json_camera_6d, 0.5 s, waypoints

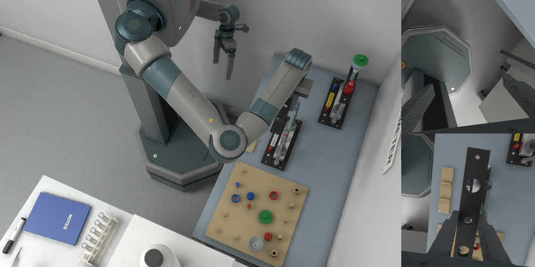R 309 -104 1432, 5 44 90, 91 35 -23, 35. L 96 -293 1787, -8 74 67, 36 65 -67, 128. Base. Camera 2309, -6 -45 -89
{"right": {"position": [0.309, -0.104, 1.432], "rotation": [0.412, -0.828, 0.381, 0.910, 0.348, -0.226], "gripper": 0.035}, "left": {"position": [0.096, -0.293, 1.787], "rotation": [0.931, -0.188, 0.313, 0.357, 0.646, -0.675], "gripper": 0.128}, "base": [0.000, 0.000, 0.000]}

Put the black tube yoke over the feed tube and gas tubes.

{"right": {"position": [0.341, -0.086, 1.433], "rotation": [0.412, -0.827, 0.381, 0.909, 0.346, -0.232], "gripper": 0.025}, "left": {"position": [0.096, -0.293, 1.787], "rotation": [0.931, -0.187, 0.313, 0.357, 0.646, -0.675], "gripper": 0.128}, "base": [0.000, 0.000, 0.000]}
